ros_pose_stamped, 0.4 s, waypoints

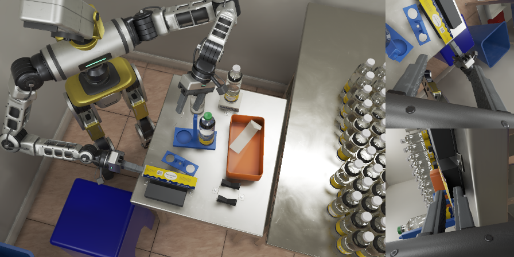R 425 -18 31, 66 73 -18, -12 -13 -98, 12. L 425 194 345, 21 -48 -85, 0 -87 50, 60. Base. Camera 932 -62 1393, -38 20 -90, 47 88 0
right_pose: {position: {x: 0.4253, y: -0.0184, z: 0.0305}, orientation: {x: -0.715, y: 0.277, z: -0.233, w: 0.598}}
right_gripper: {position: 0.0121}
left_pose: {position: {x: 0.4255, y: 0.1936, z: 0.3452}, orientation: {x: 0.961, y: 0.026, z: 0.103, w: 0.255}}
left_gripper: {position: 0.0597}
base: {forward: 0.0000, left: 0.0000, turn_left: 0.000}

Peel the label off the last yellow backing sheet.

right_pose: {position: {x: 0.4264, y: -0.0169, z: 0.0299}, orientation: {x: -0.715, y: 0.277, z: -0.233, w: 0.598}}
right_gripper: {position: 0.0001}
left_pose: {position: {x: 0.4336, y: 0.1333, z: 0.3691}, orientation: {x: 0.862, y: -0.243, z: 0.271, w: 0.352}}
